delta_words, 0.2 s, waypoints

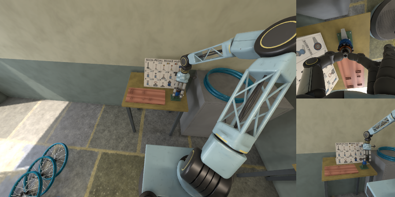R 280 720 678, 0 100 0, -32 0 -95, 10, tips 0 -18 158, 30 115 165, 0 15 160, -30 116 164. Camera 868, 0 79 61, 100 0 0

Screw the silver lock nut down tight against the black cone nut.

R left 1 away 1 cw 22 close 10t500504498i500492505m500492496r500492506
